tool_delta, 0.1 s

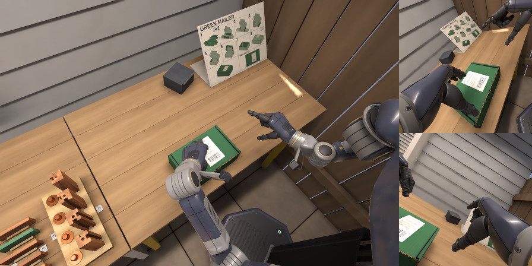R 257 690 448, -59 68 45, -45 -73 51, 70, tips 15 -11 123, 15 104 124, 7 43 74, -10 40 66, -21 39 59. L 68 721 311, 25 96 13, -4 14 -99, 91, tips 15 8 124, 21 -98 127, 4 -99 127, -13 -101 124, -30 -97 106. Base. Camera 896, 6 86 51, 100 -7 0

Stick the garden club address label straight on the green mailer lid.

R500500500500500500502t500498500i500501500m500500500r500500500l500500500 L476529458499500500505t500505499i500492498m500493498r501493498l502492496 B500500500
